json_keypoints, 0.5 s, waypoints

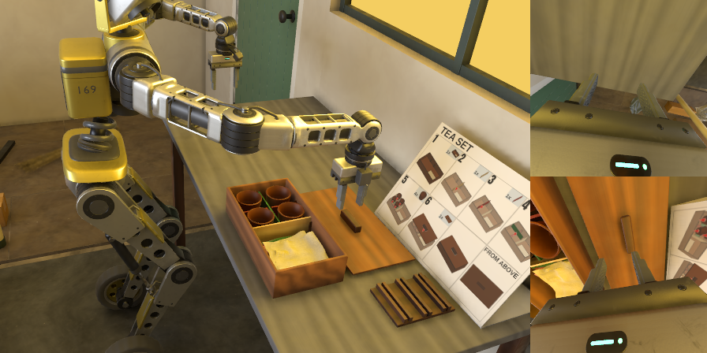R 515 -466 102, 0 0 -100, 100 4 0, 46. L 394 282 117, 0 0 -100, -100 -4 0, 70. Base. Camera -58 -1337 803, 31 79 -53, 94 -32 7
{"right": {"points": [515.1, -465.5, 221.9, 482.4, -467.1, 102.0, 547.8, -464.4, 101.9]}, "left": {"points": [393.3, 282.2, 237.3, 348.8, 280.6, 117.1, 438.7, 284.3, 117.5]}, "base": [0.0, 0.0, 0.000]}

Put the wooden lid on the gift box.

{"right": {"points": [538.9, -446.7, 187.9, 506.0, -447.8, 68.0, 571.4, -444.9, 67.9]}, "left": {"points": [393.1, 282.4, 237.1, 348.4, 280.3, 117.0, 438.4, 284.0, 117.2]}}
